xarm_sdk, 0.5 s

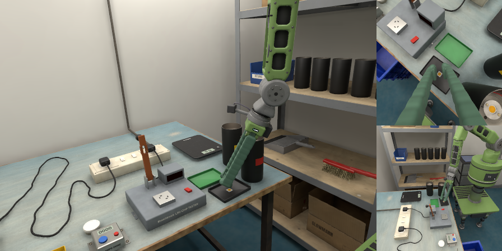R 288 -522 49, 30 -30 -91, -67 -74 2, 16. Camera 763 63 502, -47 -82 -33, -85 52 -7
arm.set_servo_cartesian([288.5, -522.0, 49.0, 178.9, -25.1, -41.8])
arm.set_gripper_position(98)

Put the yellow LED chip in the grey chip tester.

arm.set_servo_cartesian([288.5, -522.7, 42.5, 178.7, -24.9, -41.6])
